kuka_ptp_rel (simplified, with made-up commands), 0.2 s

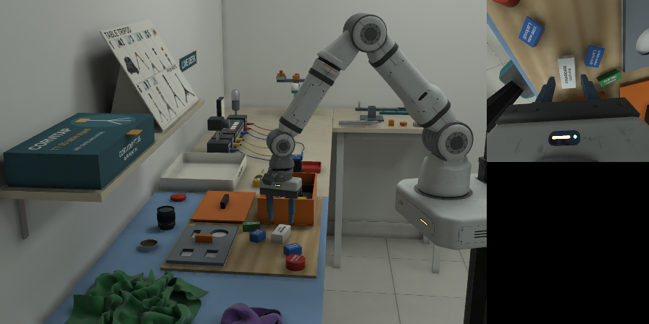R joints 2 35 113 0 32 -60, 549 -13 73, 0 0 -100, 85 -53 0, 50. Torso joints 512. Base. Camera 923 1564 743, -16 -94 -29, -98 17 -2

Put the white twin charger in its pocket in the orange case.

PTP_REL {A1 0.00, A2 1.14, A3 0.03, A4 0.01, A5 -1.17, A6 -0.01}
